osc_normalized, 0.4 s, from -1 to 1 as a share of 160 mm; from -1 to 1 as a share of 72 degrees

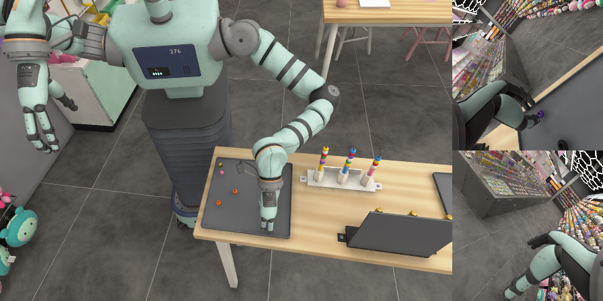R 527 -84 1250, 0 0 -100, 100 0 0, 81, tips 13 -10 103, 18 89 104, 3 90 105. L 529 283 843, 0 0 -100, -100 -2 0, 18, tips 12 -24 104, 20 -54 105, 5 -54 105. Base. Camera 866 248 1592, -62 -9 -78, -3 100 -9

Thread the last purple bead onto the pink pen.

[0.000, 0.000, 0.000, 0.000, 0.000, 0.000, -1.00, 0.000, 0.000, 0.000, 0.000, 0.000, 0.000, 0.000, 0.000, 0.000, 0.002, 0.001, -0.138, -0.002, 0.001, 0.051, 0.69, -0.001, -0.022, 0.000, 0.000, 0.025, 0.000, 0.000, 0.024, 0.000, 0.000, 0.000, 0.000]
